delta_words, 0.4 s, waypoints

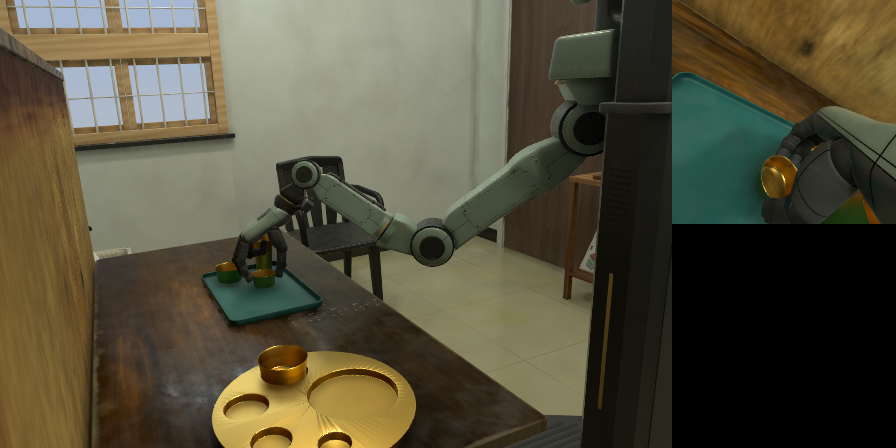R -200 428 1197, 0 100 0, -99 0 -17, 52, tips 20 19 149, 31 91 150, 8 90 150, -13 48 77. Base. Camera 1185, -1 25 97, 100 5 0

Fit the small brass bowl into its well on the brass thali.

R up 11 close 16t500510499i499493499m500494499r500500496 B500500500
